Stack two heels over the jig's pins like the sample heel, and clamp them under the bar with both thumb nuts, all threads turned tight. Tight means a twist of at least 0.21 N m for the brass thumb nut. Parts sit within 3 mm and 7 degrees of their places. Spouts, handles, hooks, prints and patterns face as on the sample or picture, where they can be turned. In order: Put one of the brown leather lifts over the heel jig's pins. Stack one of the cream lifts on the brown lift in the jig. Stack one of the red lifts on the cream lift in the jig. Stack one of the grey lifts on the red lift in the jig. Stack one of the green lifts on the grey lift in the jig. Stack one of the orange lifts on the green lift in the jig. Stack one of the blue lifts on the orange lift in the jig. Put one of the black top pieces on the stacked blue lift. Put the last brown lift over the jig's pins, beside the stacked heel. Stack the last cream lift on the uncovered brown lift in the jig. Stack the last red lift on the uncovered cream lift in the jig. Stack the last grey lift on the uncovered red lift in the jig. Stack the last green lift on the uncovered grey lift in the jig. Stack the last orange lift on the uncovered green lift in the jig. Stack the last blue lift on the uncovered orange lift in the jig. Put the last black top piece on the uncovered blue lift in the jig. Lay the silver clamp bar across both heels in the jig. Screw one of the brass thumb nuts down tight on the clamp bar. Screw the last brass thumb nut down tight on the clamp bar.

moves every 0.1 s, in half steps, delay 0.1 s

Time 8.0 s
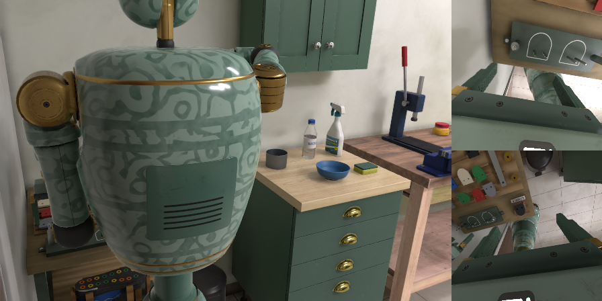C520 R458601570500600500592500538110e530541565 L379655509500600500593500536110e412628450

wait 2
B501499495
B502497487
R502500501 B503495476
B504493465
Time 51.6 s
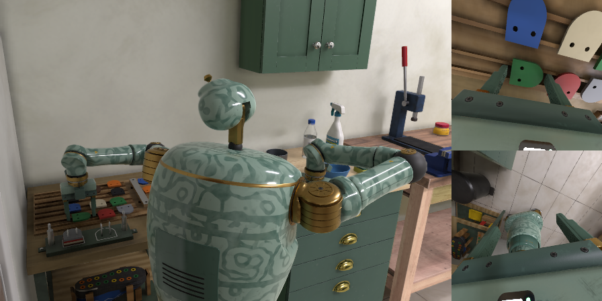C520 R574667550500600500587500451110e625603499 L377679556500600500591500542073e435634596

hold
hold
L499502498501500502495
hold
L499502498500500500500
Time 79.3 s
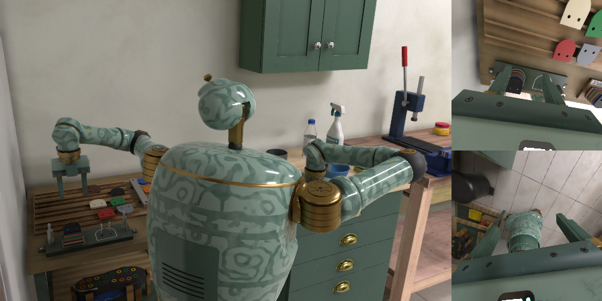C520 R574667550500600500587500452110e625603499 L378652542500600500591500542058e421622594

B506494500
B511489500
B517483499
B521479499
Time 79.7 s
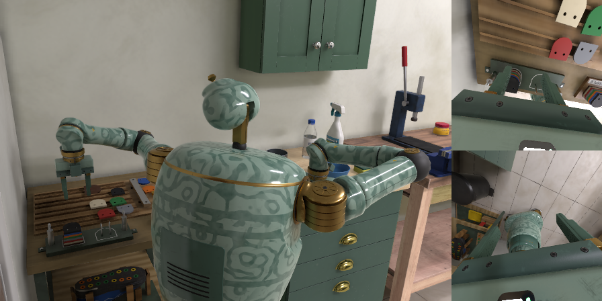C520 R577667551500600500587500451110e628603500 L380652543500600500591500542058e425622594

B524476500
B526474500
B526474499
B523476499
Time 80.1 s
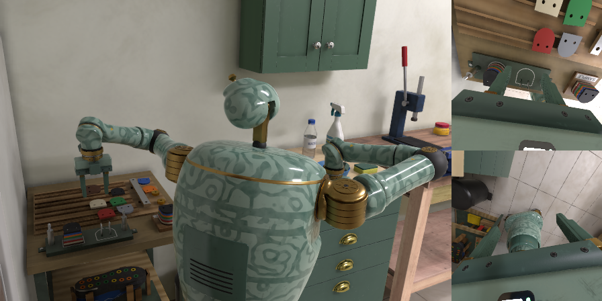C520 R591667554500600500587500451110e642603503 L394652547500600500591500542058e438622598

B520480499
L496500498 B516484500
B511490500
B505495500
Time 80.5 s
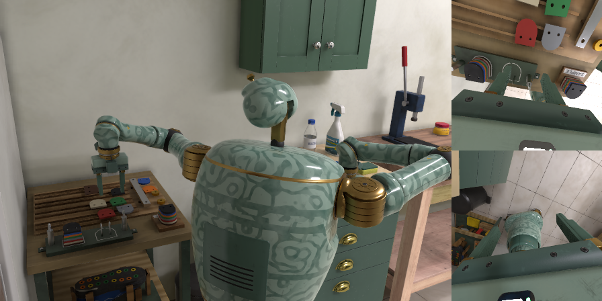C520 R604667558500600500587500451110e654603506 L407652551500600500591500542058e450622602

hold
hold
hold
hold
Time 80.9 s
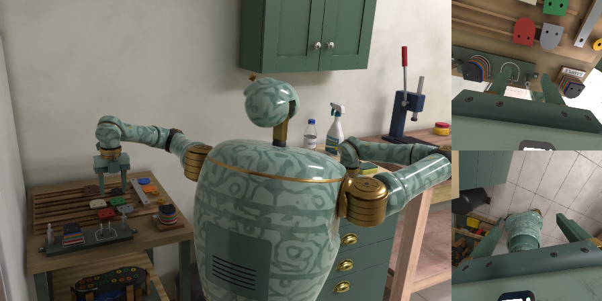C520 R605667558500600500587500451110e656603507 L408652551500600500591500542058e452622602

L484506524503500500500
L465514552505500503505
L452522573507500505500
L446524584510502505508
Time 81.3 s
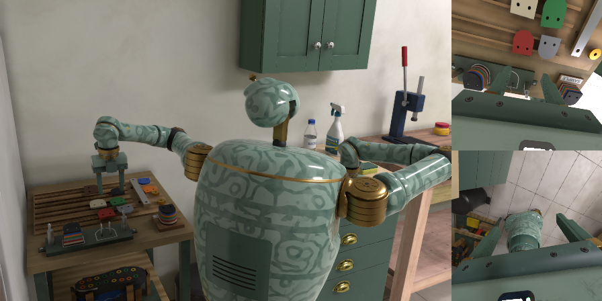C520 R605667558500600500587500451110e656603507 L403654558499600503591500542063e454621603

L443526590511502504500
L441526591510500505504
L440526592510500505500
L440526592511502506503
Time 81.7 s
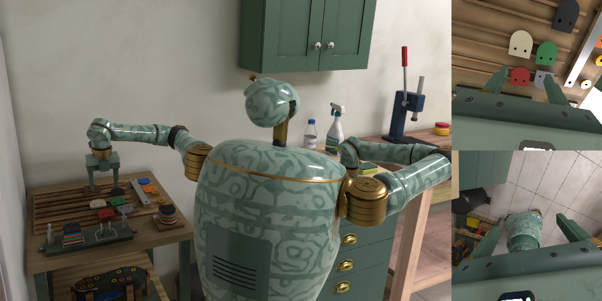C520 R605667558500600500587500451110e656603507 L393659574497600508591500541070e456619604

L440524589511502506500
L440524589511500506503
L440524592511500506500
L440524589511500506500
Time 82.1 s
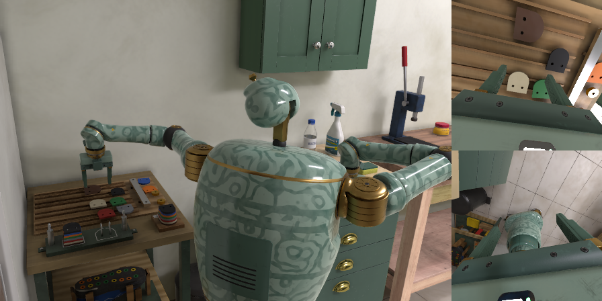C520 R605667558500600500587500451110e656603507 L379665596493599516591500540076e453619603

L449522579510502505500
L459516562508500503500
L475508535505500503500
L489502512504500502503
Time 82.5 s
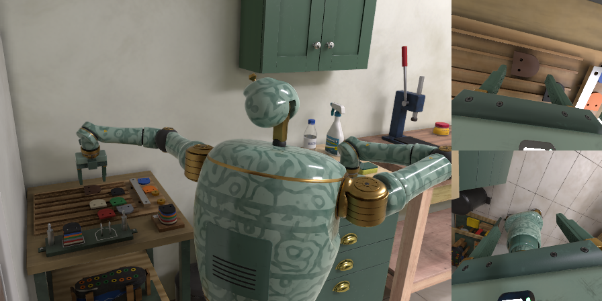C520 R605667558500600500587500451110e656603507 L370669612491597521592500540076e447620600

hold
hold
hold
hold
L499520498500500503496
